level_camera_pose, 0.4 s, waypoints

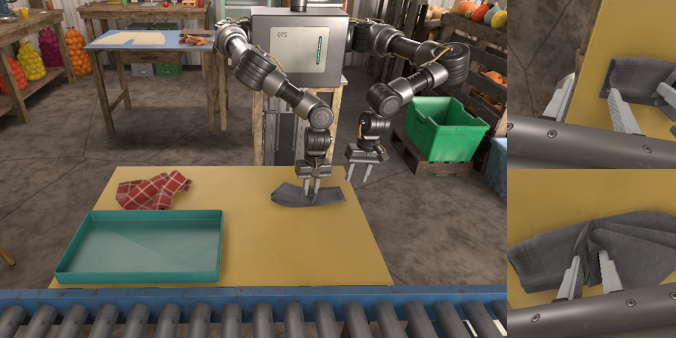R 202 722 965, 0 100 0, -99 0 -14, 22. L 358 679 989, -11 99 -1, -99 -11 -11, 48. Base. Camera 1572, 0 55 84, 100 -1 0
R550681491500600500401500486022 L589670497489599499401489489048 B500500500

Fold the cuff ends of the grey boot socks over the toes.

R553677492500600500401500486036
